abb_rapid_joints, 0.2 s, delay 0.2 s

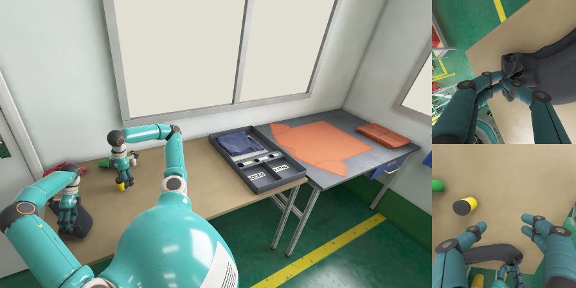R joints 127 93 -58 128 122 -104 -81, 371 -241 952, -1 0 -100, -89 46 1, 59, tips 0 -39 145, 12 37 147, -12 38 147. L joints 149 24 -106 74 -55 103 1, 468 6 858, -18 47 -87, 30 -81 -50, 0, tips 0 5 142, 12 -8 145, -12 -7 145. Torso joints 299. Base. Camera -244 396 1727, 23 -80 -55, -94 -33 8
T_ROB_R: MoveAbsJ [127.5,92.7,-58.2,128.1,122.2,-103.8,-81.5], vmax, fine, tool0;
T_ROB_R: g_MoveTo 59.4;
T_ROB_R: Set_thumb [0.0,-38.7,145.2];
T_ROB_R: Set_index [11.5,37.5,146.9];
T_ROB_R: Set_middle [-11.5,38.1,146.9];
T_ROB_L: MoveAbsJ [148.5,24.0,-106.2,74.0,-55.3,102.5,1.0], vmax, fine, tool0;
T_ROB_L: g_MoveTo 0.0;
T_ROB_L: Set_thumb [0.0,5.2,142.2];
T_ROB_L: Set_index [11.5,-8.3,145.3];
T_ROB_L: Set_middle [-11.5,-7.2,144.9];
Set_torso [299.2];
Set_base [0.0,0.0,0.0];

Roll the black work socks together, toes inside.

T_ROB_R: MoveAbsJ [127.4,92.7,-58.3,128.2,122.1,-103.7,-81.5], vmax, fine, tool0;
T_ROB_R: g_MoveTo 60.0;
T_ROB_R: Set_thumb [0.0,-39.0,145.3];
T_ROB_R: Set_index [11.5,37.8,146.9];
T_ROB_R: Set_middle [-11.5,38.4,146.9];
T_ROB_L: MoveAbsJ [146.1,11.3,-112.0,55.1,-52.6,111.3,-4.8], vmax, fine, tool0;
T_ROB_L: Set_thumb [0.0,-10.1,133.8];
T_ROB_L: Set_index [11.5,5.9,138.5];
T_ROB_L: Set_middle [-11.5,6.8,138.4];
Set_base [0.0,-0.1,0.0];
